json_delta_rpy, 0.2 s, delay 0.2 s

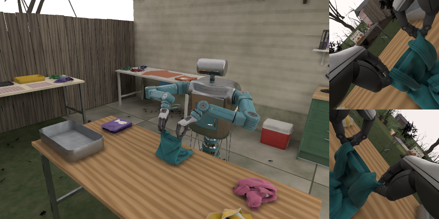R 586 -74 984, 20 7 -98, 93 32 21, 1, tips 16 41 123, 21 57 125, 5 56 125. L 589 69 984, 19 -8 -98, -91 35 -21, 1, tips 15 -41 123, 21 -56 124, 4 -57 124. Base. Camera 1557 704 1576, -74 -58 -34, -63 78 2

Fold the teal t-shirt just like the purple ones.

{"right": {"position": {"x": -11.9, "y": 0.3, "z": -4.1}, "rotation": {"roll": 0.1, "pitch": -0.7, "yaw": 0.0}, "grip": 0.00}, "left": {"position": {"x": -12.2, "y": 0.4, "z": -4.0}, "rotation": {"roll": -0.4, "pitch": -0.6, "yaw": 0.0}, "grip": 0.00}}
